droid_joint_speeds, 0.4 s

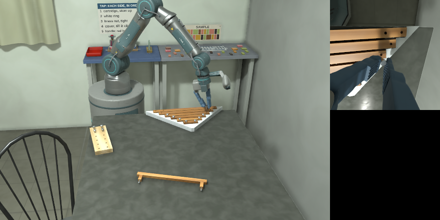R joints -34 29 106 6 33 70, 498 332 825, 13 15 -98, 63 75 20, 11. Torso joints 51. Base. Camera 1700 -596 1584, -77 43 -46, 48 88 0

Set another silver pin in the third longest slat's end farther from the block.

[0.02, 0.00, 0.07, 0.10, -0.14, -0.10, 1.00, 0.000, 0.000, 0.000, 0.000]
